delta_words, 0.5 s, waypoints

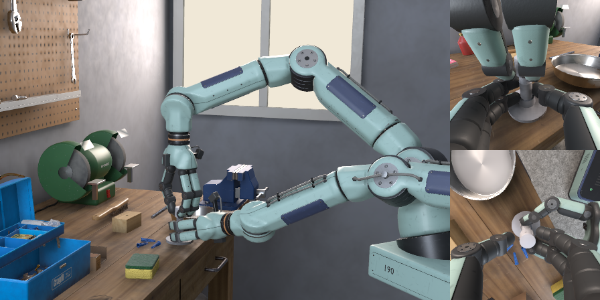R -118 479 1883, 0 100 0, 65 0 -76, 34, tips 0 -29 177, 15 28 178, -15 28 178. L -110 535 1876, -72 26 65, 67 0 74, 15, tips 0 21 177, 15 -15 177, -15 -19 177. Camera 573, 0 17 99, 100 -2 0

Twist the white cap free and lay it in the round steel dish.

R right 2 down 1 away 1 cw 49 close 1t500500500i500500500m500500500 L right 0 tipaway 0 close 15t500474488i500520490m500524490
